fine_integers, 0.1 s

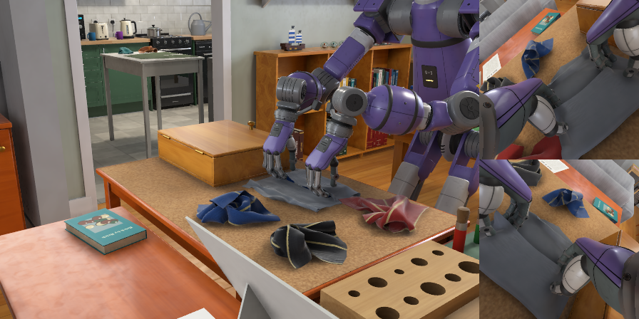R 557 -62 813, -33 0 -94, 94 14 -32, 28, tips 15 25 125, 21 67 125, 4 68 125, -13 68 122. L 557 91 814, -32 0 -95, -94 14 32, 27, tips 15 -26 124, 21 -68 125, 4 -68 125, -12 -69 122. Base. Camera 1370 905 1239, -53 -79 -30, -83 56 -1
55729,-6187,81295,-18816,-21729,3208,2761,1492,2513,12453,2087,6748,12512,396,6800,12538,-1278,6807,12175,55694,9105,81401,18899,-21679,-3138,2736,1495,-2574,12447,2076,-6809,12534,414,-6812,12547,-1244,-6862,12170,0,0,0

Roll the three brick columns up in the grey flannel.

56253,-6186,81258,-19251,-22228,2508,2774,1487,2525,12453,2081,6768,12520,388,6831,12564,-1275,6814,12172,56217,9202,81265,19423,-22086,-2419,2762,1462,-2546,12451,2079,-6802,12535,413,-6870,12565,-1241,-6867,12166,9,-1,0
